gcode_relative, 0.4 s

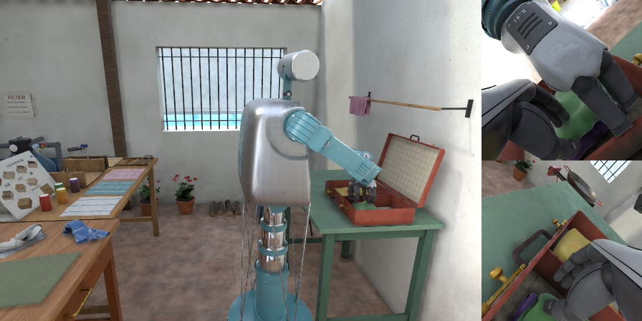R 452 125 76, 0 -1 -100, 1 100 -1, 29, tips 15 25 124, 21 69 126, 4 69 125. L 525 122 75, 0 -1 -100, 1 100 -1, 30, tips 15 -24 125, 21 -69 125, 4 -69 125. Base. Camera -266 -1198 682, 9 96 -27, 100 -9 0

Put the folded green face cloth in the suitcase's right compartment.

T1 G91 G1 X-0.6 Y-5.9 Z26.1 A0.7 B-0.1 C0.0 S29.1
T2 G91 G1 X0.4 Y-3.1 Z26.7 A0.7 B-0.2 C0.0 S30.2
